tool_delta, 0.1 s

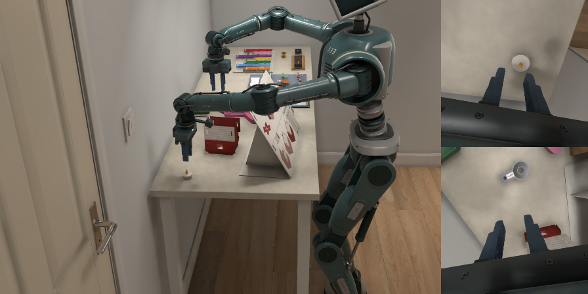R -51 839 2222, 2 100 0, 95 -1 -30, 30. L -167 940 1817, -3 100 7, -26 6 -96, 30. Base. Camera 1871, -2 45 89, 100 5 0

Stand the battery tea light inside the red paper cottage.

R500500500 L493508503495494512500 B500500500
